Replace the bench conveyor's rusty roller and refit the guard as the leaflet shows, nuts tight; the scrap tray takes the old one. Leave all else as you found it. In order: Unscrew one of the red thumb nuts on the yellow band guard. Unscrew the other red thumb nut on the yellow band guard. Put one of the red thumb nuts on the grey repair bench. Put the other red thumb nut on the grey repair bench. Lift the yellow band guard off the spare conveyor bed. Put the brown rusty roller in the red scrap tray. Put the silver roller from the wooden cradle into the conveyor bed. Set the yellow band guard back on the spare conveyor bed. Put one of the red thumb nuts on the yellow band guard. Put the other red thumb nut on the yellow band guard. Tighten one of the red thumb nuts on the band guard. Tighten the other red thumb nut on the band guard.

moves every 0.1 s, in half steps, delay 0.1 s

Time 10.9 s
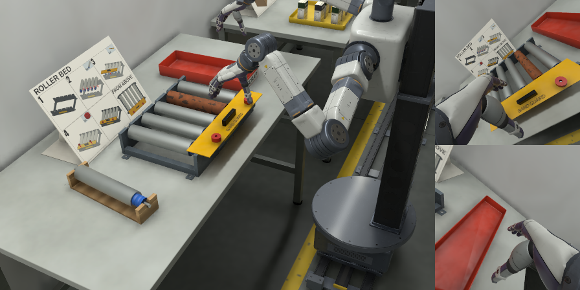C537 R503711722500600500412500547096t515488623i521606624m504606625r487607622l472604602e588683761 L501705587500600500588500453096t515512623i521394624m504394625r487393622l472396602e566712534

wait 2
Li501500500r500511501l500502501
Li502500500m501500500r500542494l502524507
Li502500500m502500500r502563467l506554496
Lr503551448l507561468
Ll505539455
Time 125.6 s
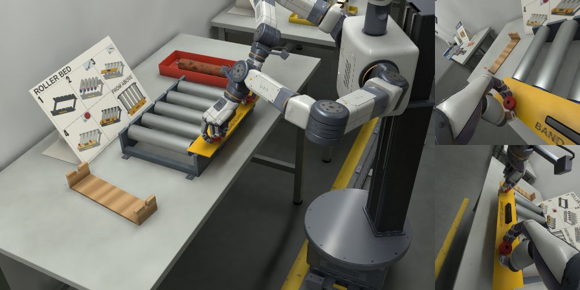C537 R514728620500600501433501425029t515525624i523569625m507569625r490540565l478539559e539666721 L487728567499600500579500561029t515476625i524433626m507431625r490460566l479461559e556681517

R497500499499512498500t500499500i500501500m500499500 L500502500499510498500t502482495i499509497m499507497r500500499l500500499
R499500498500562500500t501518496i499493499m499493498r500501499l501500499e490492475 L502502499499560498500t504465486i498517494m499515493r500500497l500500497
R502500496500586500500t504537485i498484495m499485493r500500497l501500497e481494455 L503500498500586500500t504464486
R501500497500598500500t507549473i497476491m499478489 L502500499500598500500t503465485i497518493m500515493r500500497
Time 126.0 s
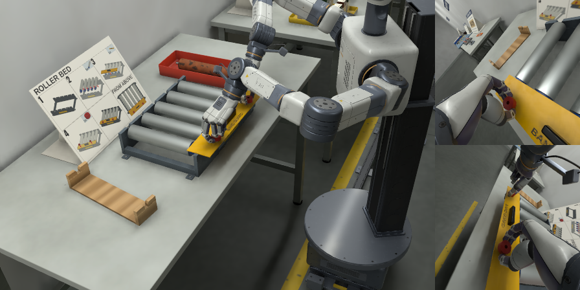C537 R514729621500600501423501436025t514527624i523567625m506566625r490540565l479539559e538666717 L487728567500600500587500550023t516472624i524435625m506435624r490460564l479460558e561683512

R498500497500602500500r500500497 L501500497500602500500t503462482i496520492m500517492r500500497l500500498e558520448
R497498495501602502500t509547474i497475490m498477489r500500497l501501497 L501500497502602499500t504461482l501500498
R498498497501600502500t511543478i497478492m497479491 L499500498502598499500t503468487i497518494m499515494r500500497l501499498
R496498498500596500500t512538482i497482494m498482493r500500497e495478404 L499500498503594501500t502473489i498515495m499513495r500500497l500499498
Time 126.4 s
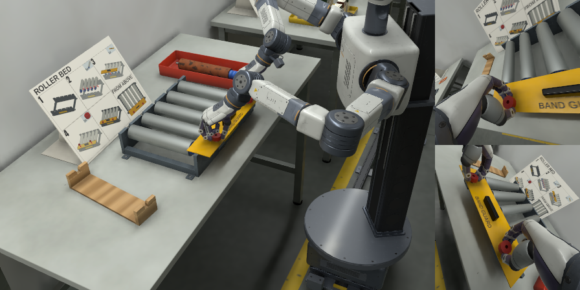C537 R515729621501600500400501494021t510529623i524566624m508565624r490540562l479539556e536661704 L487728567500600499599499488022t516471624i524434625m507434624r490460561l479460555e569686505

R496500498502592499500t512532487i497486496m500487495r500501497l500500498e504474407 L499500498503592501500t502475491i498513496m499511496l500500498
R495500499502594499500t510525492i498490497m502492497l500500498 L499500498500594500500t501478493m500510496r500499497l500500498
R495500499503596501500t509517495i499493498m500495498r500501497l500500498 L499500498500594500500t501480493l500499498e463534524
R495500499500602500500t507512497i499495499m500498499l500501498e504504426 L497500499502600499500t501481494i498513496
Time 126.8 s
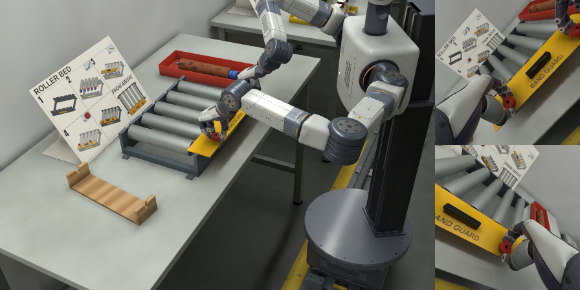C537 R515729621501600499425501566023t513527624i524566625m506564624r490541558l479540553e535657681 L487728567500600499562499421023t515471624i524434625m506433625r491459558l479460552e567693505

R494500497500608500500t507510498i499497500m500499500e496518438 L497500499502606499500t501482494i498512496m500509496r499499499
R494500497500612500500t503505499i500498500r500501500l500501500e476558458 L500500500502610499500t500491498i499506499m500505499
R493500500502610499500t499500500i500499500m500499500r500500501l500499501 L498500501499610498500t500501500i500499500m500500501r500500501l500501501
R494502501502556499500t500498500i500501499m500501499l500499501 L498500501499554498500t501502500i500497500m500498500
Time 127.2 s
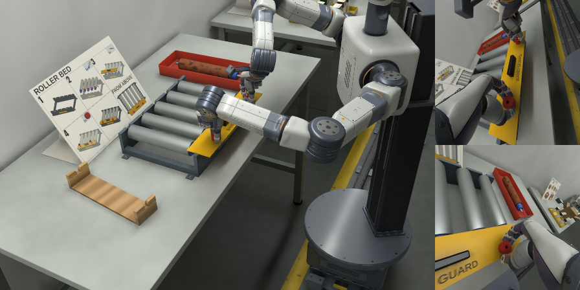C537 R515728620500600499484501599025t513527624i523568626m505565625r490541556l478541551e534663673 L487728567499600500499500400024t515472624i524434625m505433625r490458556l478459551e556696514

R496500500500468500500t501496500i500504500m500503500 L500500500500468500500t501504500i500496500m500496500
R501498497500410500500t502493500i500507500m501506500r500499502l500500502e521448520 L503500498498408501500t499505500i500494500m500494500r500500502l500500502
R503498498500392500500t502495500i500503500m501507500r500500504l501499504e530428529 L503500498498390501500m500497500r500500504l501502503
R503498501500394500500t502498500i500501500m501504500r500499503l501499503 L503498501501392502500i500498500m501499500r500501503l501501505
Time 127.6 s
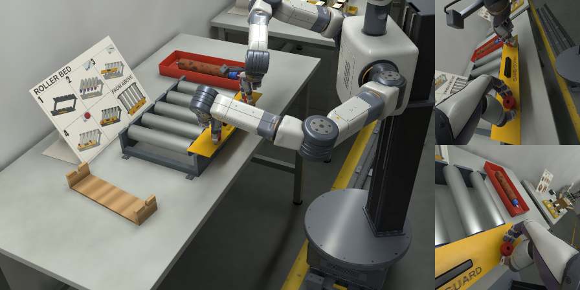C537 R514729620500600499477501597033t513522624i524571625m505569625r491541558l478540553e534662673 L486729567500600499505499400032t516477624i524429625m505429625r490459558l478460553e557696513

R500500504500400500500t501501500m500501500r500500506l501498503 L499498503501398502500t500501500
R499502503500404500500t501502500l500500502e506488570 L498500504501402502500r500500502l500500503
R500500500500408500500l500500502 L499500503501408502500t500499500r500500502e528476481
R502498499500410500500r499500502 L503500501501408502500l500500502
